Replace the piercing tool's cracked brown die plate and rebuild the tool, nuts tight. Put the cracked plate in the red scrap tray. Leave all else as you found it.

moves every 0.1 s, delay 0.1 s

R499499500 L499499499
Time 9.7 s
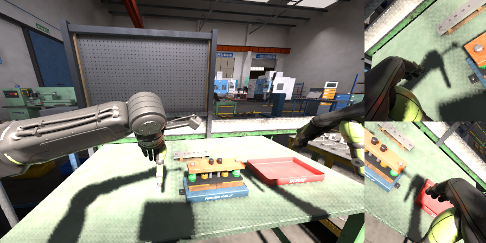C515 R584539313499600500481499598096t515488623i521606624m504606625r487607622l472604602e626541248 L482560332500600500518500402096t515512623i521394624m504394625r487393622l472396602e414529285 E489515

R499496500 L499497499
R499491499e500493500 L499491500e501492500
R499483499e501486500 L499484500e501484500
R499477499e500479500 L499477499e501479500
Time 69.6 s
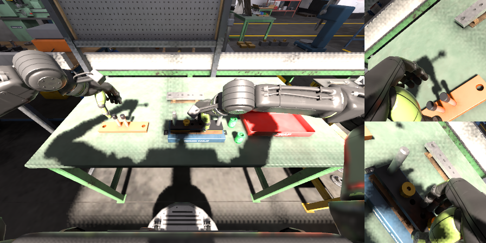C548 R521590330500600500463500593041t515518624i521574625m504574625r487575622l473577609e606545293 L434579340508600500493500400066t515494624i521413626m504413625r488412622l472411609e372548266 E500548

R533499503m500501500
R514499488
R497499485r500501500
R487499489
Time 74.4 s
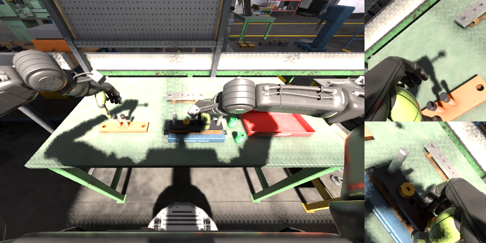C548 R521590330500600500463500593040t515518624i521574625m504574625r487575622l473577609e607545293 L434579340508600500493500400066t515494624i521413626m504413625r488412622l472411609e372548266 E500548

R532499502r500501500
R514499487r500501500
R497499485
R487499489
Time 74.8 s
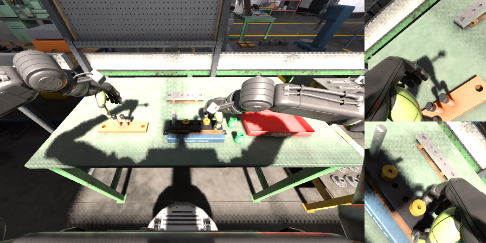C548 R528589329500600500464500593044t515518624i521580626m504575625r488575622l473577609e612546287 L434579340508600500493500400066t515494624i521413626m504413625r488412622l472411609e371548266 E500548

R482499490e488494512
R482499490i500492499
R483499489i500494499m500495499
R485500492i500499500m500493499
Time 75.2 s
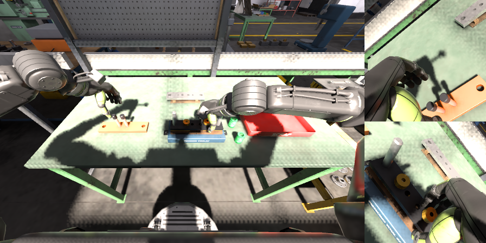C548 R521589326500600500463500593042t515518624i521573625m504578626r487579622l473577609e607544291 L434579340508600500493500400066t515494624i521413626m504413625r488412622l472411609e371547266 E500548

R488501502m500494499
R494501512i500502500m500498500r500494499
R509500515i500501500m500501500
R522499512r500499500
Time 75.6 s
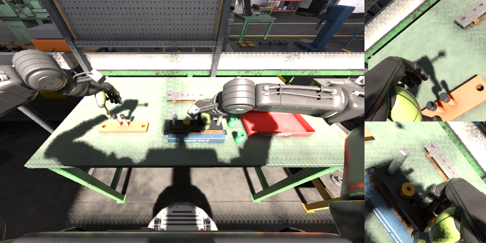C548 R520590330500600500463500593040t515518624i521575625m504573625r487575621l473577609e605545294 L434579340508600500493500400066t515494624i521413626m504413625r488412622l472411609e371548266 E500548

R519498506r500501500
hold
hold
hold
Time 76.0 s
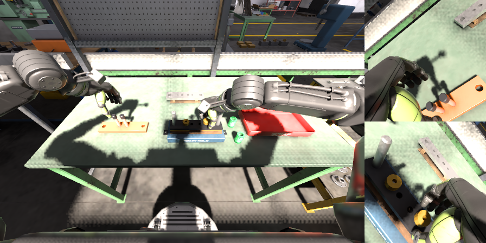C548 R524589331500600500463500593041t515518624i521575625m504575625r487575621l473577609e608545291 L434579340508600500493500400066t515494624i521413626m504413625r488412622l472411609e371548266 E500548

hold
hold
Rt500505500i500496500m500495500r500496500l500495500
R501499499
Ri500496500r500496500l500495500
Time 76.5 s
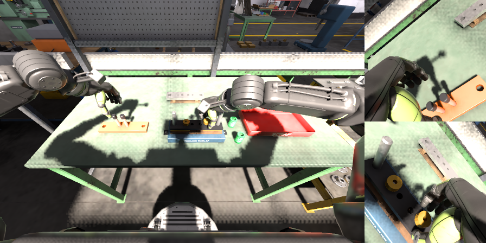C548 R524589331500600500463500593037t515521624i521573625m504572625r487574621l473575609e608545291 L434579340508600500493500400066t515494624i521413626m504413625r488412622l472411609e371548266 E500548

Rt500504500i500496500m500495500r500496500l500495500
Ri500496500r500496500l500495500
Rt500504500i500496500m500495500r500496500l500495500
Rt500504500i500496500m500495500r500496500l500495500
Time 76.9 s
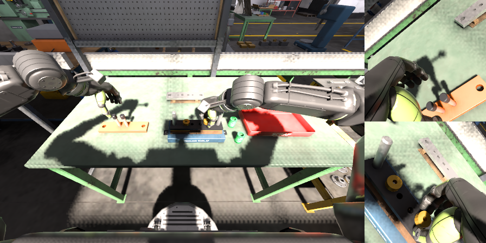C548 R524589331500600500463500593027t515525624i521568625m504566625r487568621l472568609e608545291 L434579340508600500493500400066t515494624i521413626m504413625r488412622l472411609e371548266 E500548

Rt500504500i500496500m500495500r500496500l500495500
Rt500499500i500496500m500501500r500496500l500495500
Ri500496500r500496500l500495500
Rt500504499i500499500m500498499r500494500l500498500
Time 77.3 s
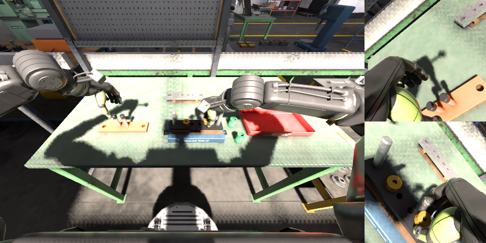C548 R524589332500600500463500593023t515526625i521564625m504565626r487564621l472562609e608545291 L434579340508600500493500400066t515494624i521413626m504413625r488412622l472411609e371548266 E500548

Rt500510498i499497499m500495499
hold
Rt500510498i500496498
Ri500495499
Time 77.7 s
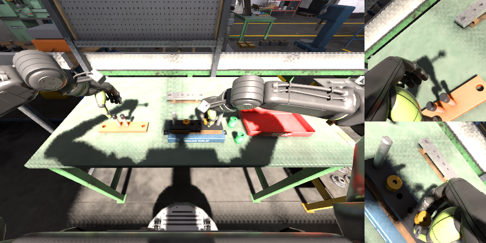C548 R524589331500600500463500593021t515528624i521564625m504564626r487558621l472561609e608545291 L434579340508600500493500400066t515494624i521413626m504413625r488412622l472411609e371548266 E500548

hold
Ri500495499
Rm500495498
hold
R500499499500497500500
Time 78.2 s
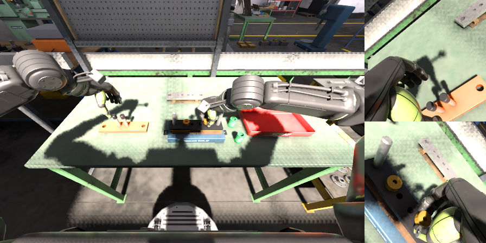C548 R524589332500600500463500593021t515528624i521563625m504564626r487558621l472561609e608545291 L434579340508600500493500400066t515494624i521413626m504413625r488412622l472411609e371548266 E500548

R500499499500490500500
R500498499500486500500
R500498499500484501500
R500497499500487501500
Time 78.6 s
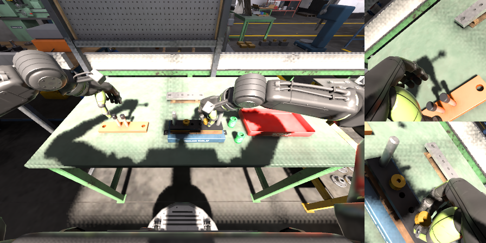C548 R524589331500600500449500586021t515528624i521563625m503564625r487558621l472561609e611546289 L434579340508600500493500400066t515494624i521413626m504413625r488412622l472411609e371548266 E500548

R500496499
R500495499
R501494499
R501495499e499495500
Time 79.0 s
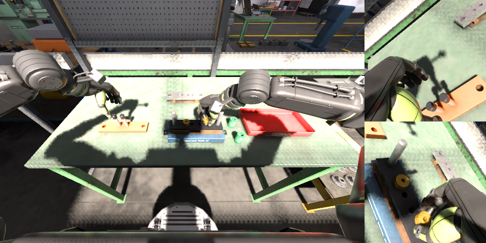C548 R524588331500600500442500582020t515528624i521563625m503564625r487558621l472561609e611546288 L434579340508600500493500400066t515494624i521413626m504413625r488412622l472411609e371548266 E500548

Re501495499
hold
hold
hold
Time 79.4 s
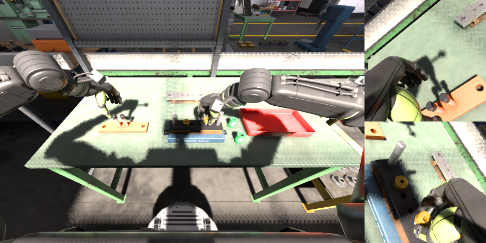C548 R524587331500600500442500582020t515528624i521563625m503564625r487558621l472561609e611545288 L434579340508600500493500400066t515494624i521413626m504413625r488412622l472411609e371548266 E500548

R500495507500502500500
R500493517500505500500
R501495531500509500500
R504499541500512500500
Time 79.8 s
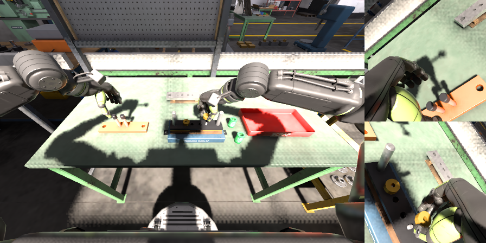C548 R524585339499600500449500586020t515528624i521563625m503564625r487558621l472561609e608544291 L434579340508600500493500400066t515494624i521413626m504413625r488412622l472411609e371548266 E500548

R514503541500515500500
R527506537501516499500t500511497
R538507529501515499500t500513496i499495498m501495498
R543508522501514500500t500510498i499496499e511503490
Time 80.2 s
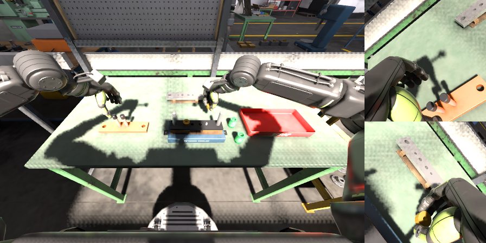C548 R534588355500600499469501595020t515528624i521563625m504564625r487558621l472561609e607546292 L434579340508600500493500400066t515494624i521413626m504413625r488412622l472411609e371548266 E500548

R545510519501514500500t500509498e513503488
R544511519501514500500e511506490
R537519516500512500500e507508493
R527527512500508500500
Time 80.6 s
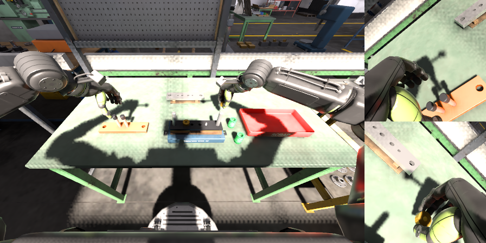C548 R552594364499600500489500599021t515528624i521563625m504564625r487558621l472561609e612548287 L434579340508600500493500400066t515494624i521413626m504413625r488412622l472411609e371548266 E500548

R515528506500504499500
R505520502
R501512499
hold
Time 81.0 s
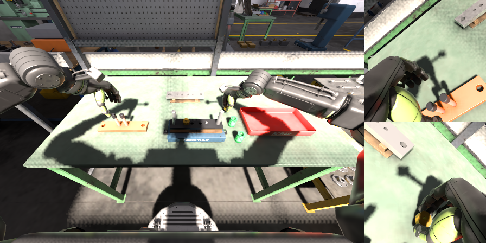C548 R556602366500600500492500600021t515528624i521563625m504564625r487558621l472561609e612551287 L434577340508600500493500400065t515494624i521413626m504413625r488412622l472411609e371547266 E500548

R500499499
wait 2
R500501499
R500503499
R500504499
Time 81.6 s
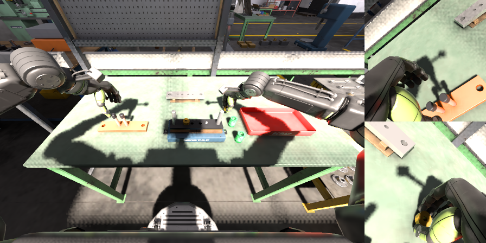C548 R556603366500600500492500600021t515528624i521563625m504564625r487558621l472561609e612552287 L434577340508600500493500400065t515494624i521413626m504413625r488412622l472411609e371547266 E500548

R500504499
R500505499
R500505499
R500498499t500512497
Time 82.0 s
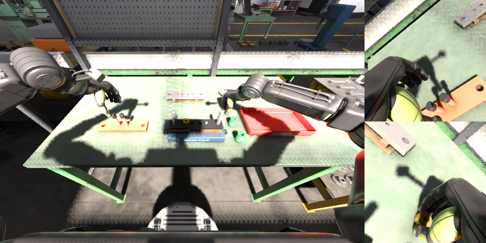C548 R556604366500600500492500600020t515528624i521563625m504564625r487558621l472561609e612553287 L434577340508600500493500400065t515494624i521413626m504413625r488412622l472411609e371547267 E500548

hold
Ri500495498
hold
hold
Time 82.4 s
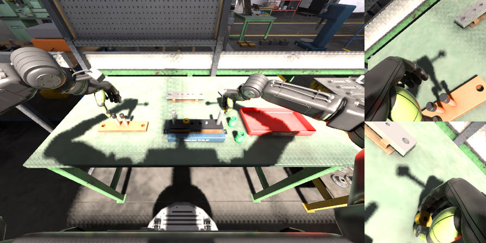C548 R556604366500600500492500600020t515528624i521563625m504564625r487558621l472561609e612552287 L434577340508600500493500400065t515494624i521413626m504413625r488412622l472411609e371547266 E500548

hold
R501500499t500508498i500497499m500496499
Rt500502500i500499500m500499500
Rt500498500i500501500m500502500r500502500l500502500
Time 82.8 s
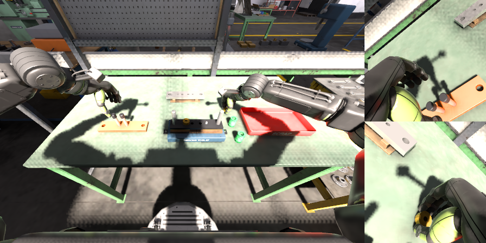C548 R556604366500600500492500600021t515528624i521563625m504565625r487558621l472561609e612552287 L434577340508600500493500400065t515494624i521413626m504413625r488412622l472411609e371547266 E500548

R500499499t500496500i500504500m500504500r500504500l500504500
R500498499t500494500i500507500m500507500r500509500l500509500
R500496499500501501500t500492500i500509500m500508500r500512500l499514500
R500487499t500495500r500512500l500512500
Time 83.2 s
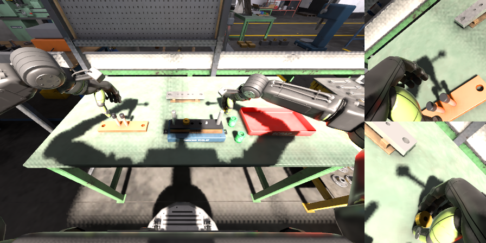C548 R556604366500600500492500600031t515523625i521569625m504570626r487565621l472567609e612552287 L434577340508600500493500400065t515494624i521413626m504413625r488412622l472411609e371547266 E500548

R498477498501503500500
R488468495501505500500l501502500
R474464492500506500500
R461472488500507500500e480483518
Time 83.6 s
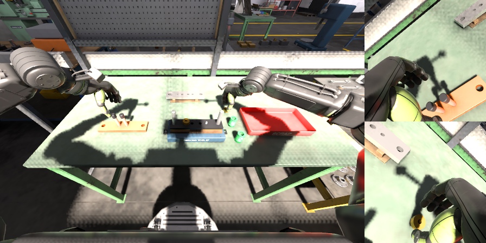C548 R552594365499600501498499600040t515519624i521574625m504574625r487574621l472577609e610548289 L434577340508600500493500400065t515494624i521413626m504413625r488412622l472411609e371547266 E500548

R453484485500506500500
R450489484500506500500
R450489484500506500500
R450489484500506500500e460487523
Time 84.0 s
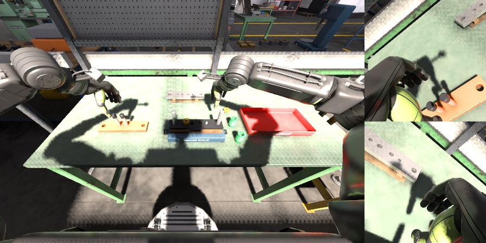C548 R532587359499600501508499600040t515519624i521574625m504575625r487575621l473577609e597543299 L434578340508600500493500400065t515494624i521413626m504413625r488412622l472411609e371547266 E500548

R450489483500506500500
R453490479500506500500
R458491473500506500500
R471494463500506501500
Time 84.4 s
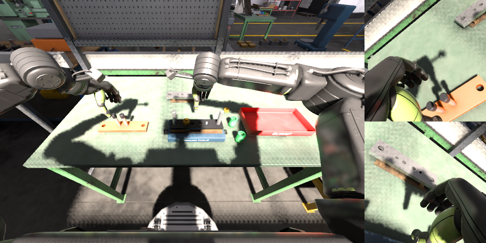C548 R511583351500600501517499599040t515519624i521574625m504575625r487575621l473577609e580538307 L434578340508600500493500400065t515494624i521413626m504413625r488412622l472411609e371547266 E500548

R484497456500506501500e485491503
R494499461500505500500
R498499471499503500500e493491500
R500499485e497493499
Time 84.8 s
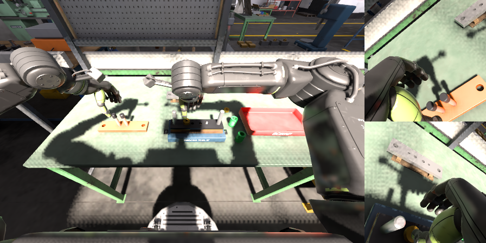C548 R504582335500600501525499597040t515519624i521574625m504575625r487575621l473577609e575535308 L434577340508600500493500400065t515494624i521413626m504413625r488412622l472411609e372547267 E500548

hold
R501499499500500500500
R501499499
hold
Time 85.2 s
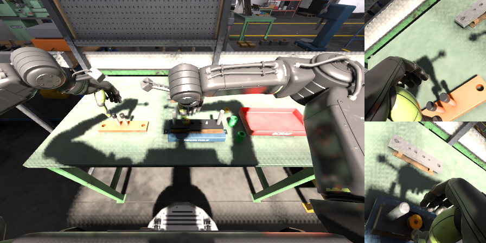C548 R504582332500600501526499597040t515519624i521574625m504575625r487575621l473577609e575534308 L434577340508600500493500400065t515494624i521413626m504413625r488412622l472411609e372547267 E500548

hold
hold
R501507499t500501500i500499500m500499500r500499500l500499500
R502515498
R502517498499500500500
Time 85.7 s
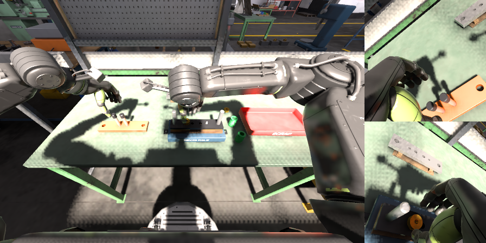C548 R504584332500600501526499597039t515519624i521573625m504574625r487574621l473576609e575536308 L434577340508600500493500400065t515494624i521413626m504413625r488412622l472411609e372547267 E500548

R502514499
R501507499
R501502499
hold
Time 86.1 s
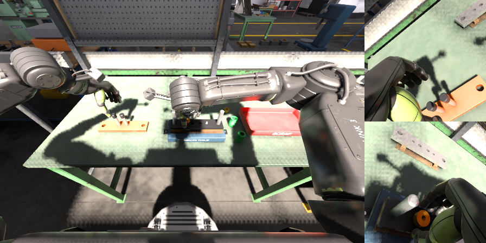C548 R504589332500600500526500597038t515520624i521573625m504574625r487574621l473576609e575538309 L434577340508600500493500400065t515494624i521413626m504413625r488412622l472411609e372547266 E500548

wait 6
Rt500505500i500496500m500495500r500496500l500495500
hold
Rt500505500i500496500m500495500r500496500l500495500
Rt500504500i500496500m500495500r500496500l500495500
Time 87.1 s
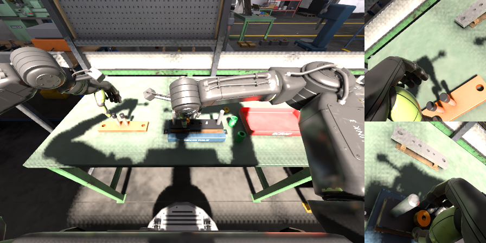C548 R504589332500600500526500597030t515524624i521569625m504569625r487570621l473572609e575538309 L434577340508600500493500400065t515494624i521413626m504413625r488412622l472411609e372547267 E500548

Rt500504500i500496500m500495500r500496500l500495500
Rt500504500i500496500m500495500r500496500l500495500
Rt499500500i500496500m500495500r500496500l500495500
Rt500502499i499500500m500499499r500494500l500495500
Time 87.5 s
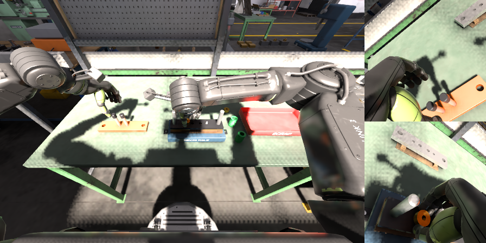C548 R504589332500600500526500597023t515527625i521566625m504564626r487565621l472566609e575538309 L434577340508600500493500400065t515494624i521413626m504413625r488412622l472411609e372547267 E500548

Rt501514496i499495498m500497498l500497500
Rt503527491i499489496m500494497
Rt504534486i500484494m500491496
Rt503532487
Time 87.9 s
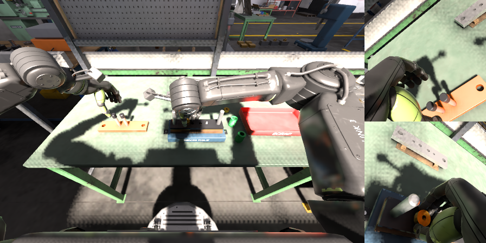C548 R504589332500600500525500597019t515530624i521565625m504564625r487560621l472562609e575538309 L434577340508600500493500400065t515494624i521413626m504413625r488412622l472411609e372547267 E500548

Ri499483494m501490496r500499500l500499500
hold
hold
R502498500501494500500
R502498500501488500500
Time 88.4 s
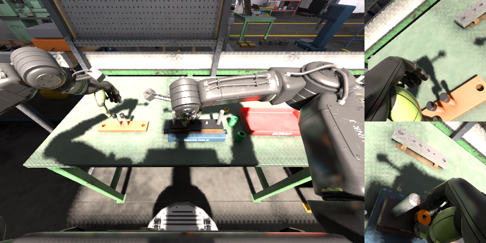C548 R504589332500600500522500598019t515530624i521565625m504564625r487559621l472561609e576538309 L434577340508600500493500400065t515494624i521413626m504413625r488412622l472411609e372547267 E500548

R502498500500486500500
R501498499500486500500
R501498499501486500500
R501498499501484501500
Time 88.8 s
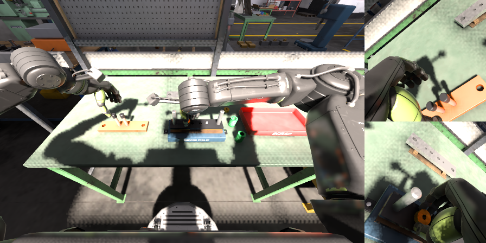C548 R504589332500600500501500600019t516531624i521565625m504564625r487559621l472561609e581539307 L434577340508600500493500400065t515494624i521413626m504413625r488412622l472411609e372547267 E500548

R501499499500475501500e524502491
R502499500500464500500
R502499499500459500500
R502499500500461500500
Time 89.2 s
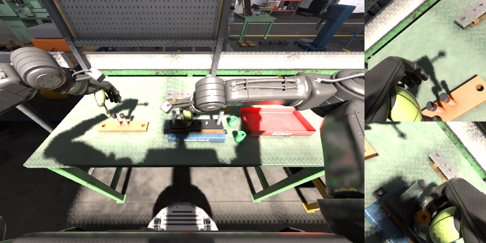C548 R504589332500600500454500589018t516531624i521565625m504564625r487559621l472561609e592542302 L434577340508600500493500400065t515494624i521413626m504413625r488412622l472411609e371547267 E500548

R501499500500476501500
hold
hold
hold
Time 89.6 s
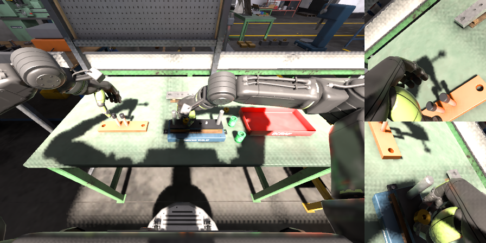C548 R504589332500600500436500577019t517530624i521565625m504563625r487559621l472561609e596544300 L434577340508600500493500400065t515494624i521413626m504413625r488412622l472411609e371547267 E500548

R501499500500500500500t500516495i500491497m500495498
R501500500t500501500i500500501m500499500
R501499499t500498500i500502500m500502500r500502500l500502500
R501499499t500496500i500504500m500505500r500505500l500505500
R501499499t499489500i500511500m500511500r500515500l500512501
R501498499500501500500t499489500i500511500r500513500l500512500
R500498499500506500500t499493500i500504500r500510500l500511499
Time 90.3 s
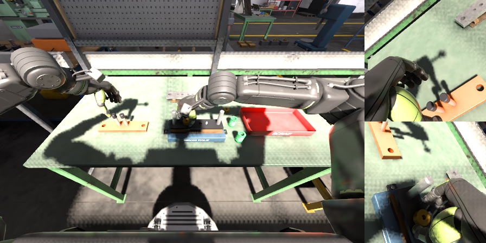C548 R504589332500600500437500577035t516522624i521573625m503572625r487569621l472570610e596543300 L434578340508600500493500400065t515494624i521413626m504413625r488412622l472411609e371547266 E500548

R500499499500511500500t499498500
R500499499500513500500t499501500l500503500
R500499499500513500500e491494504
R500499499500513500500
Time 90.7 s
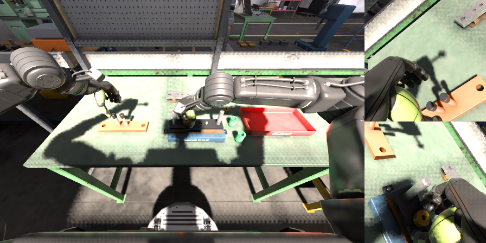C548 R504589332500600500450500586042t515518624i521575625m503575625r487575621l472578609e593542302 L434577340508600500493500400065t515494624i521413626m504413625r488412622l472411609e371547266 E500548

R500499499500515500500
R500500499500524500500
R501500499500534500500
R501499500500540500500e463491513
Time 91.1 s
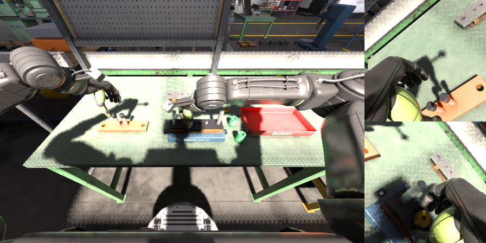C548 R504589332500600500478500598041t515519624i521575625m503575625r487575621l472578609e585540305 L434577340508600500493500400065t515494624i521413626m504413625r488412622l472411609e371547267 E500548

R500499500500538499500
R500499499500523499500
R501500499500508500500
hold
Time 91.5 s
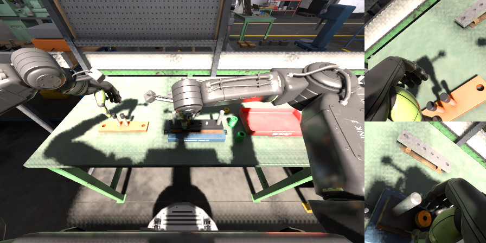C548 R504590332500600500522500598041t515519624i521575625m503575625r487575621l472578609e576538309 L434578340508600500493500400065t515494624i521413626m504413625r488412622l472411609e372547266 E500548

R502499499
R502499498
R508499497
R514499494
